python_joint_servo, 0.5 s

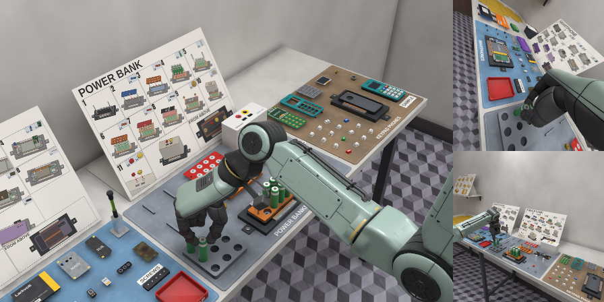R joints -7 -1 105 27 -78 -48, 503 155 902, 0 0 -100, 58 82 0, 4, tips 19 39 148, 21 70 150, 8 52 83, -13 48 74. Torso joints 780. Base. Camera -53 497 1665, 62 -46 -64, -62 -79 -3
arm.servo_j([-0.115, -0.020, 1.831, 0.478, -1.367, -0.832])
arm.gripper.move(0.004)
arm.move_thumb(0.019, 0.039, 0.148)
arm.move_index(0.021, 0.070, 0.150)
arm.move_middle(0.008, 0.052, 0.083)
arm.move_ring(-0.013, 0.048, 0.074)
torso.move(0.780)
base.move(0.000, 0.000, 0.000)

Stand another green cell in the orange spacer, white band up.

arm.servo_j([-0.036, -0.020, 2.010, 0.420, -1.493, -0.663])
arm.gripper.move(0.000)
arm.move_thumb(0.020, 0.052, 0.145)
arm.move_index(0.023, 0.057, 0.146)
arm.move_middle(0.008, 0.052, 0.077)
arm.move_ring(-0.013, 0.050, 0.069)
